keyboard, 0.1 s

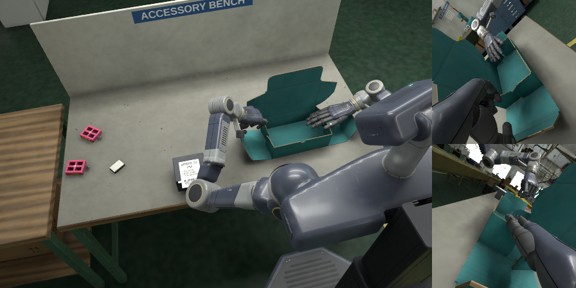R 388 1154 925, -36 91 -21, -90 -40 -17, 28, tips 51 105 75, 26 143 97, 4 153 102, -17 145 97, -40 121 87. L 68 1061 867, -3 99 16, -94 2 -33, 24, tips 16 -20 107, 16 -74 107, 7 -44 74, -10 -40 66, -21 -39 60. Base. Camera 1172, -5 79 61, 100 6 0

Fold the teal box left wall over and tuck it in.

R> thumb 1 0 0 L> a10 r1 s5 e1 l4
